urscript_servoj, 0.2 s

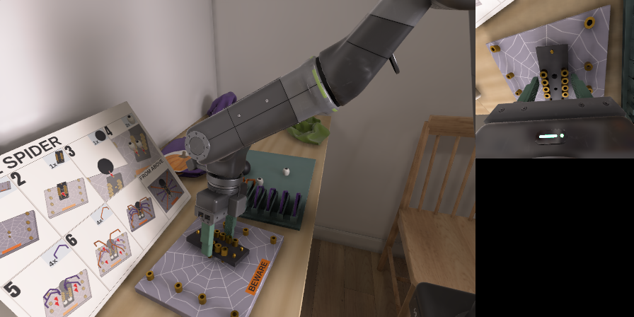R joints 1 39 83 15 56 5, 574 -21 40, 6 22 -97, -25 -94 -23, 65. Torso joints 357. Base. Camera 392 351 459, 30 -82 -48, -94 -33 -2
servoj([0.0135, 0.6737, 1.4511, 0.2682, 0.9751, 0.0952])
rq_move(104)
set_torso([0.357])
set_base([0.000, 0.000, 0.0000])

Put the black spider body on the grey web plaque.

rq_move(165)
set_base([0.000, 0.000, 0.0002])
